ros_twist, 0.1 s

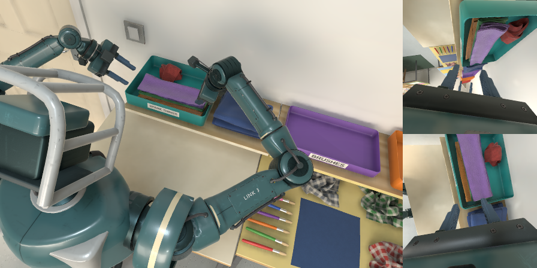R 528 -130 493, 32 38 -86, 94 0 35, 51. L 520 136 489, 24 -71 -66, 92 -4 38, 48. Base. Camera -127 -306 1167, 59 14 -80, 33 -94 7

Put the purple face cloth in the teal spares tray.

right_twist: {linear: {x: -0.149, y: -0.083, z: 0.017}, angular: {x: -0.15, y: -0.19, z: -0.04}}
right_gripper: {position: 0.074}
left_twist: {linear: {x: -0.169, y: 0.055, z: 0.008}, angular: {x: 0.48, y: -0.32, z: -0.31}}
left_gripper: {position: 0.074}
cmd_vel: {linear: {x: 0.000, y: 0.000}, angular: {z: 0.00}}
